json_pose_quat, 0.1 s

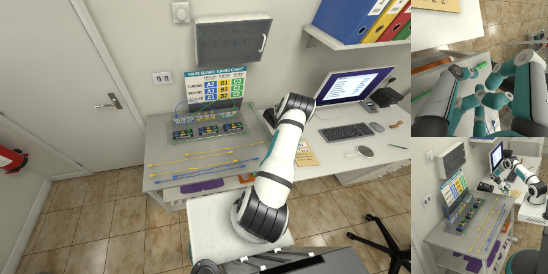R 422 -417 903, -60 -8 -80, -37 91 19, 26, tips 0 -17 146, 26 -8 108, 16 21 108, -12 16 146, 20 7 93. Base. Camera 15 170 1732, 58 -12 -81, -20 -98 0
{"arm": {"position": [0.422, -0.417, 0.903], "rotation": [0.317, 0.209, -0.925, -0.029], "gripper": 0.026, "thumb": [0.000, -0.017, 0.146], "index": [0.026, -0.008, 0.108], "middle": [0.016, 0.021, 0.108], "ring": [-0.012, 0.016, 0.146], "little": [0.020, 0.007, 0.093]}, "base": [0.000, 0.000, 0.000]}

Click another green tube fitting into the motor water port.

{"arm": {"position": [0.406, -0.417, 0.886], "rotation": [0.317, 0.218, -0.923, -0.027], "gripper": 0.027, "index": [0.026, -0.008, 0.109], "middle": [0.016, 0.022, 0.108], "little": [0.020, 0.007, 0.094]}}
